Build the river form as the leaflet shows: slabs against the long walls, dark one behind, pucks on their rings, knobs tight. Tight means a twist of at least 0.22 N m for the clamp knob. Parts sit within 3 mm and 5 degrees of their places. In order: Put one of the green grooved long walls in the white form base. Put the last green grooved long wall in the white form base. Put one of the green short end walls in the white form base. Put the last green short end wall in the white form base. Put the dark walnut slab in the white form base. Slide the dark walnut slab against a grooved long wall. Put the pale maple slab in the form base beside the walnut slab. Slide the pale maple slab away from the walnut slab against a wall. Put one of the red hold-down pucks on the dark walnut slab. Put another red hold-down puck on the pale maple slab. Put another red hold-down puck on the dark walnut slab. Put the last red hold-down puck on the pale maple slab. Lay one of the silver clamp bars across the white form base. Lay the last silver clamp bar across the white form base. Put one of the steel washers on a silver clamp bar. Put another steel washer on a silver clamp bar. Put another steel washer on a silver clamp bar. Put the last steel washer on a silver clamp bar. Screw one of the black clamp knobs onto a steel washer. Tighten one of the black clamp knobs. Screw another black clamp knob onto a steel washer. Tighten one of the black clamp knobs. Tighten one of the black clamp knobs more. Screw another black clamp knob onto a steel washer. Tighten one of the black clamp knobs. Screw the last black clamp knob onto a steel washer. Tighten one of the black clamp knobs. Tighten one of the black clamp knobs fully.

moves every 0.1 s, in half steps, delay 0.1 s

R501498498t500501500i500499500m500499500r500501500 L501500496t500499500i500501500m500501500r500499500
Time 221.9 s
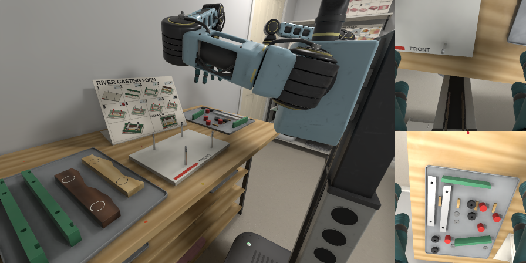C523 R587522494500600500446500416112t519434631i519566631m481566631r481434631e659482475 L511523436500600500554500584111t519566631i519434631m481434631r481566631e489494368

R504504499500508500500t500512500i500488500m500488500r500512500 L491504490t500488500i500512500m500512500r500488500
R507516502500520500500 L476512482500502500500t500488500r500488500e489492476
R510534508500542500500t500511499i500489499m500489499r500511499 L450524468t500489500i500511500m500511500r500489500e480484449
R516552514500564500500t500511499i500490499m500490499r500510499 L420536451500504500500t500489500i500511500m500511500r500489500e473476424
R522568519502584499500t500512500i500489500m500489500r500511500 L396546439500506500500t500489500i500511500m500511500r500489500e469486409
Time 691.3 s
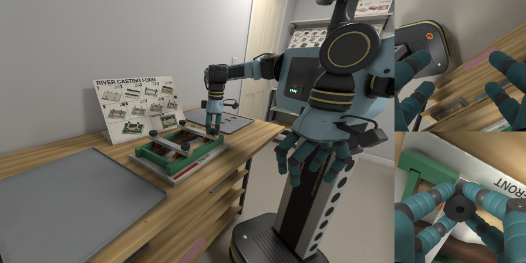C523 R517572418500600500464500407006t519487631i519510630m481513631r481489631e523525494 L555554323500600500402500483055t519536631i519464631m481464631r481536631e622506287

R501500502500644500500m500499500
R501498502498644501500t500501500
R501498502498644501500i500501501m500497500r500501500e502504499
R502500501498644501500
R501500502500644500500m500498499
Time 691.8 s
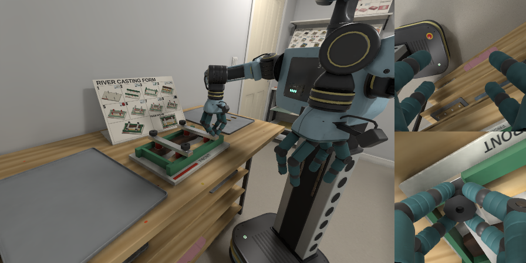C523 R517572418500600500403500477006t519487631i519510630m481513631r481489630e524526494 L555554323500600500402500483055t519536631i519464631m481464631r481536631e622506287

R502500501500644500500
R502500499500644500500i500502500m500499499
R502500499500644500500r500499500
R500500500500644500500r500499500e499504498
R501500502500638500500
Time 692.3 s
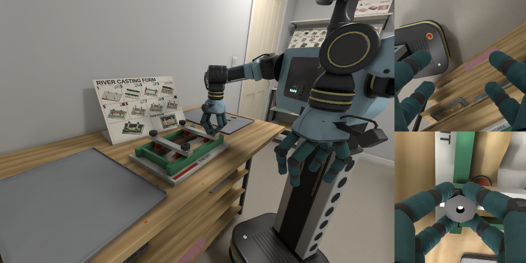C523 R517572418500600500427500568006t519488631i519510630m481513631r481489630e524529493 L555554323500600500402500483055t519536631i519464631m481464631r481536631e622506287

R501500502500602500500t500498500i500504501m500501500r500497501
Rt500493500i500509501m500506500r500492501
Rt500491500i500512501m500509500r500489501
Rt500492500i500513501m500509500r500488501
R502498499i500509501m500505500r500490501
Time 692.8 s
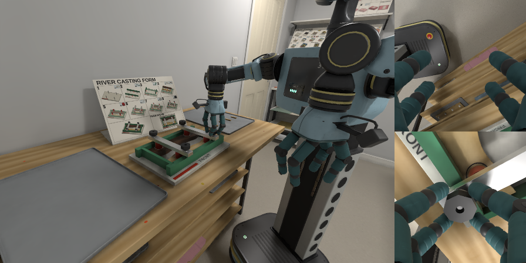C523 R517572418500600500463500593025t519479631i519520631m481521631r481480631e524529493 L555554323500600500402500483055t519536631i519464631m481464631r481536631e622506287

Ri500503500r500496500
Rr500499500
Rr500501500
hold
hold
R501500502500456500500
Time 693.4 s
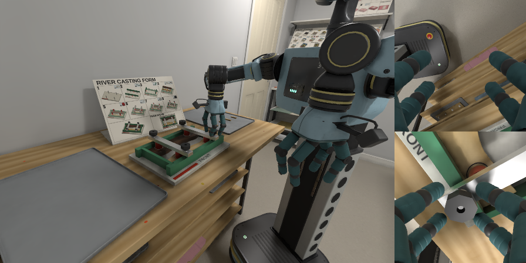C523 R517572418500600500463500593029t519477631i519523631m481523631r481477631e524529493 L555554323500600500402500483055t519536631i519464631m481464631r481536631e622506287

R501500502500410500500
R501500502500372500500
R502498501500358500500
R502498501500354500500
R502498501498352501500
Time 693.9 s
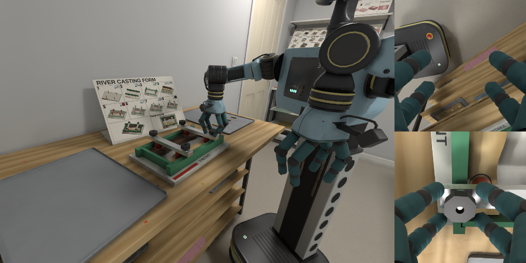C523 R517572418500600500409500542029t519477631i519523631m481523631r481477631e524528493 L555554323500600500402500483055t519536631i519464631m481464631r481536631e622506287

R501498502498352501500e499488502
R501500502498352501500
R501500502501352502500
R501500502501352502500
R502498501500352500500
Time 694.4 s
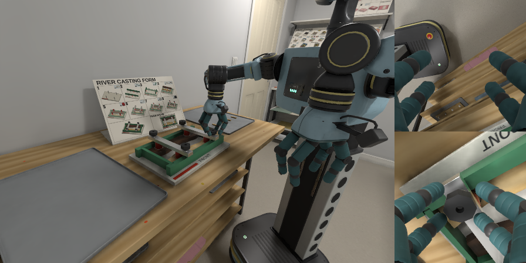C523 R517572418500600500416499445029t519477631i519523631m481523631r481477631e524526494 L555554323500600500402500483055t519536631i519464631m481464631r481536631e622506287

R502498501500352500500t500505500i500494500m500495500r500506500e498490499
R502498501500352500500i500490500
R502500501500358500500t500505500i500495500m500495500r500506500
R502500501500396500500t500505500i500495500m500495500r500506500
R501500502500440500500t500505500m500495500
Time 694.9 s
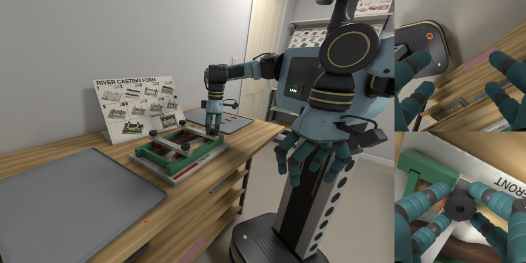C523 R517572418500600500497500400016t519483631i519516631m481517631r481484631e524524494 L555554323500600500402500483055t519536631i519464631m481464631r481536631e622506287

Rt500507498i500489496m500489496r500511496
R501498502500500500500t500514494i500477489m500478490r500522489
R502498501500542500500t500508497i500485494m500488495r500513494
R502498501500586500500t500503499i500491497m500494498r500507498e499502496
R502498501500622500500r500506498
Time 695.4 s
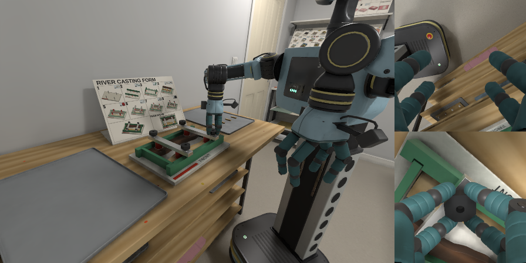C523 R517572418500600500490500401008t519487630i519511630m481512630r481490630e524525494 L555554323500600500402500483055t519536631i519464631m481464631r481536631e622506287

R502498501500640500500t500505498m500492497
R502498501500644500500t500507497m500491496
R502498501500646500500i500492497m500490496r500506497e500502500
R502498501500646500500i500493497
R502498501500648500500
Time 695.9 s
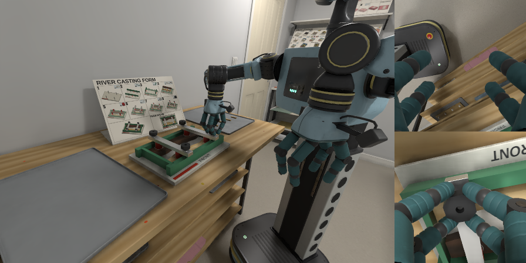C523 R517572418500600500413500451006t519487630i519510630m481512630r481491630e524526494 L555554323500600500402500483055t519536631i519464631m481464631r481536631e622506287

R502498501500648500500i500491496m500490496r500508496
R502498501500648500500
R502496501500646500500
R502496501500646500500
R502496499500646500500
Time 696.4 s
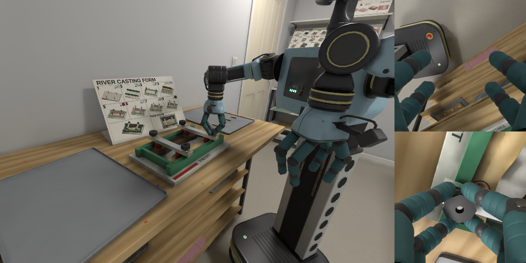C523 R517572418500600500407500538004t519488630i519509630m481511630r481491629e524527494 L555554323500600500402500483055t519536631i519464631m481464631r481536631e622506287

R502496499500640500500r500508497e499504498
R502496499500604500500t499501499i500497498m500496498r500503498
Rt499494501i500507501m500505500r500493501
Rt499490501i500513501m500511501r500487501
Rt500490502i500515502m500511502r500485502
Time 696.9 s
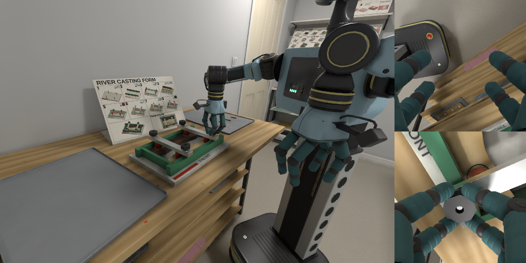C523 R517572418500600500457500590013t519483630i519512630m481515630r481487630e524529493 L555554323500600500402500483055t519536631i519464631m481464631r481536631e622506287

Rt500493501i500514501m500510501r500486501
R501500502500502500500t500498501i500506501m500504501r500493501
Ri500501500m500501500r500499500
hold
R502500501r500502500
Rt500500499i500499500
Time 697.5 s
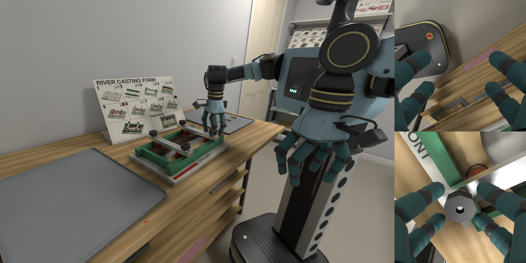C523 R517572418500600500458500591029t519478631i519523631m481523631r481477631e524528493 L555554323500600500402500483055t519536631i519464631m481464631r481536631e622506287

hold
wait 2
R502500501500456500500
R502498501500412500500
R502498501500376500500
R502498501500362500500
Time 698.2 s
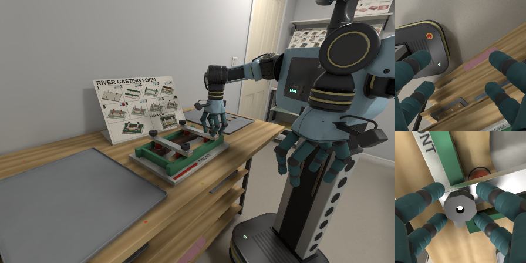C523 R517572418500600500430500571029t519477631i519523631m481523631r481477631e524528493 L555554323500600500402500483055t519536631i519464631m481464631r481536631e622506287

R501500502500358500500
R501498502498356501500
R501498502498356501500e499488502
R502498501498356501500
R502500501501356502500
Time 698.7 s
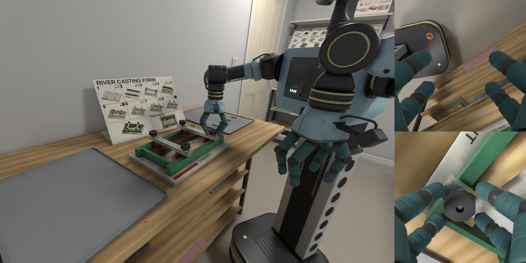C523 R517572418500600500400500491029t519477631i519523631m481523631r481477631e524527494 L555554323500600500402500483055t519536631i519464631m481464631r481536631e622506287

R502500501501356502500
R500498500501356502500
R500498500500356500500e496488499
R500498500500356500500
R502500501500356500500
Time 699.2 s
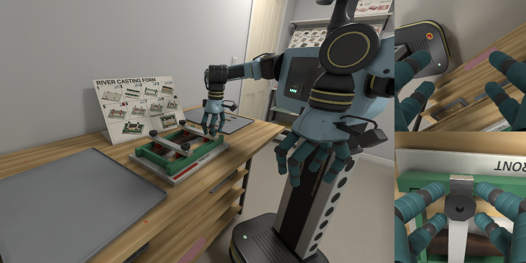C523 R517572418500600500453500412029t519477631i519523631m481523631r481477631e524525494 L555554323500600500402500483055t519536631i519464631m481464631r481536631e622506287

R502500501500356500500
R502500501500356500500t500505500i500495500m500495500r500505500
R502498501500356500500t500510500
R502498501501364502500t500504500i500495500m500495500r500505500e498490499
R502498501501400502500t500504500i500495500m500495500r500505500
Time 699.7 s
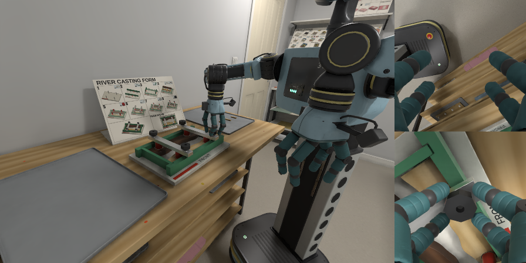C523 R517572418500600500555500417018t519484631i519518631m481519631r481482631e523524494 L555554323500600500402500483055t519536631i519464631m481464631r481536631e622506287

R501500502501442502500t500499500i500495500m500495500r500505500
Rt500503499i500495498m500495498r500504498
R501500502500500500500t500511496i500484493m500483493r500516493
R502498499500542500500t500503499i500494498m500494498r500505498
R502498501500588500500t500508497i500484494m500485494r500515494
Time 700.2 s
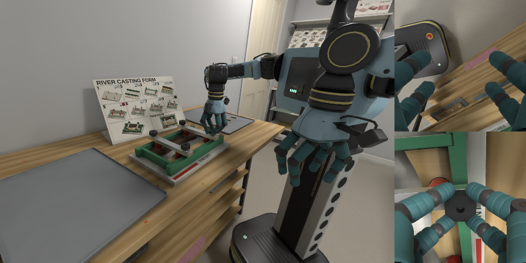C523 R517572418500600500571500429008t519488630i519512630m481512630r481488629e523523494 L555554323500600500402500483055t519536631i519464631m481464631r481536631e622506287

R502498501500622500500t500515493i500476487m500475487r500523488
R501498502500638500500t500516492m500474486r500523488
R501498502500644500500t499513494i500480489m500477488r500520489e499504498
R501496502500646500500t499509496i500484492m500482491r500516492
R501496502500646500500t499507498i500487494m500485493r500514494
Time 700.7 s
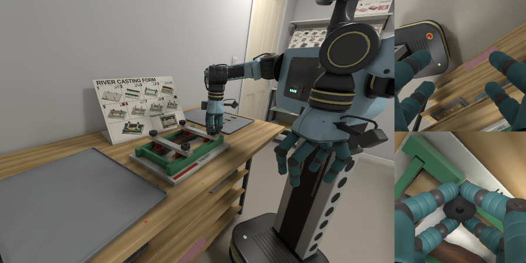C523 R517572418499600500490500400000t519491628i519507629m481509629r481492629e523524494 L555554323500600500402500483055t519536631i519464631m481464631r481536631e622506287

R501496502498646499500t499506498i500489495m500487494r500512495
R501498502498646501500t499505498i500490496m500488495r500510496
R502498501498648501500t499504499i500493497m500491496r500507497
R502498501500648500500t499502500i500496499m500494498r500505499e501506496
R502498501500648500500t499501500i500498499m500496498r500503499
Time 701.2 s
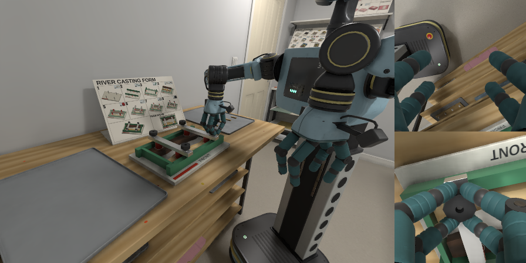C523 R517572418500600500412500453002t519489630i519508629m481510630r481492629e524526494 L555554323500600500402500483055t519536631i519464631m481464631r481536631e622506287

R502498501500646500500t499501500i500500499m500497499r500501500
R502498501500640500500t500501500i500501500m500498499r500499500
R502498501498604501500t499500500i500502500
Ri500502501m500499500r500498501
Rr500497501
